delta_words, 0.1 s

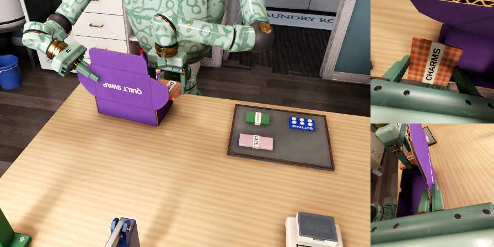R -268 555 913, 82 51 -26, -33 6 -94, 2. L -49 600 925, 1 100 0, -94 1 34, 89. Base. Camera 1588, 0 63 78, 100 -1 0

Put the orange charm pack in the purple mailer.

R right 0 tipaway 0 close 2 L left 48 away 16 tipaway 0 close 3 B500500500
